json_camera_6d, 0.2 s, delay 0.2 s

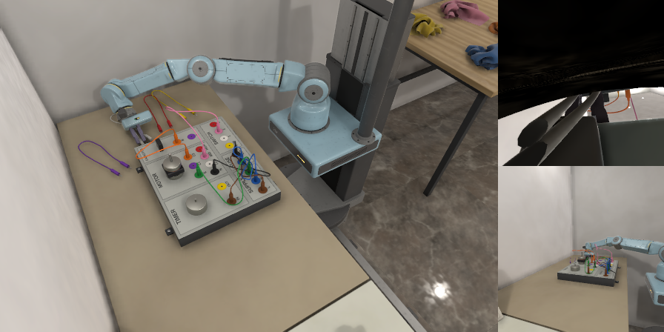R -398 -94 1308, 46 89 -4, 84 -42 35, 10. Base. Camera 918, -2 -67 -74
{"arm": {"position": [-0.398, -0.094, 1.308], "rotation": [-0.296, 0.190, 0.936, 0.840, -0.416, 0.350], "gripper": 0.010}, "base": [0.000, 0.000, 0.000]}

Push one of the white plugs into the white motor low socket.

{"arm": {"position": [-0.400, -0.113, 1.287], "rotation": [-0.337, 0.166, 0.927, 0.818, -0.436, 0.375], "gripper": 0.000}, "base": [0.000, 0.000, 0.000]}
